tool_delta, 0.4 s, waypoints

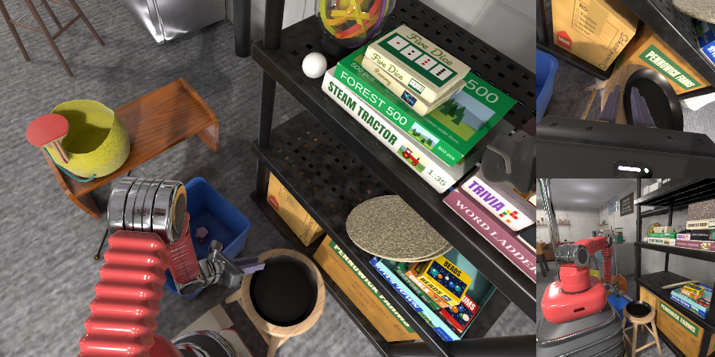R 26 1071 269, 73 62 29, 64 -45 -63, 23. Camera 1567, 5 87 49, 100 -6 0

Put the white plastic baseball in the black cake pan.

R613511435501502504500
